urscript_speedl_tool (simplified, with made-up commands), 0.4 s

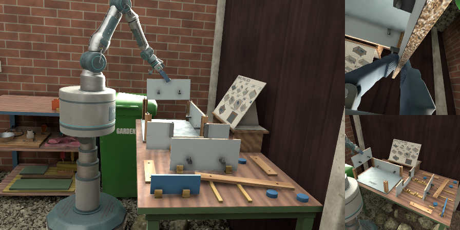R -13 240 2108, 66 75 9, -13 0 99, 11. Base. Camera 1312, 2 23 97, 100 -7 0

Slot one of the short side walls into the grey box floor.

speedl(in_tool([0.016, -0.002, 0.007, 0.00, 0.00, 0.00]), a=5)
rq_move(254)
set_base([0.000, 0.000, 0.000])
